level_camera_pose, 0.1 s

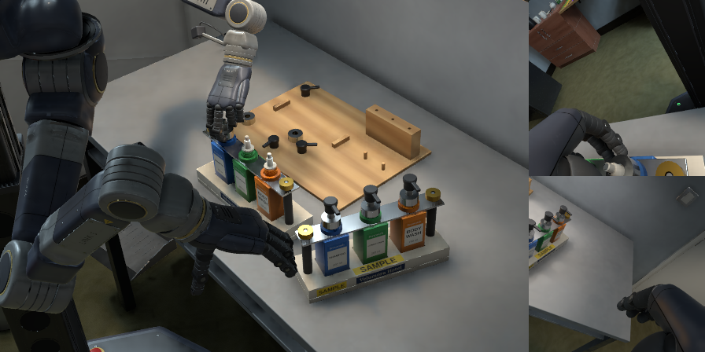R -89 776 763, 0 100 0, 92 0 38, 96, tips 15 -12 123, 21 106 124, 4 106 125, -13 107 122, -28 104 102. L -154 1003 1406, 0 100 0, 40 0 92, 28, tips 16 -26 124, 24 -69 125, 6 -69 125, -10 -40 59, -21 -40 54. Base. Camera 1160, -5 63 78, 100 7 0
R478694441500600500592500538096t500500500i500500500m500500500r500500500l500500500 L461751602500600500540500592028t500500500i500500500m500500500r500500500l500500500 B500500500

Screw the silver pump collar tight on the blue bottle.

R477694441 L461751601500600500576500565013t501483495i499508498m500508497r500499498l500499498
